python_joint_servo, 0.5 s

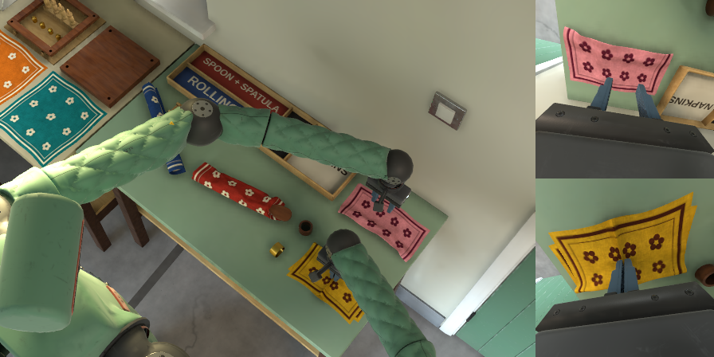R joints 75 59 -104 115 70 -70 62, 633 -299 32, 0 0 -100, 0 100 0, 2. L joints 79 -7 -97 54 84 -79 62, 862 -284 105, 0 0 -100, 0 100 0, 42. Torso joints 732. Base. Camera 16 -562 1809, 36 30 -88, 64 -77 0
right.servo_j([1.312, 1.022, -1.816, 2.012, 1.227, -1.214, 1.074])
right.gripper.move(0.002)
left.servo_j([1.386, -0.124, -1.692, 0.948, 1.467, -1.376, 1.091])
left.gripper.move(0.042)
torso.move(0.732)
base.move(0.000, 0.000, 0.000)

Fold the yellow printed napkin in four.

right.servo_j([1.321, 1.028, -1.808, 2.022, 1.237, -1.228, 1.073])
right.gripper.move(0.005)
left.servo_j([1.386, -0.125, -1.692, 0.947, 1.467, -1.376, 1.090])
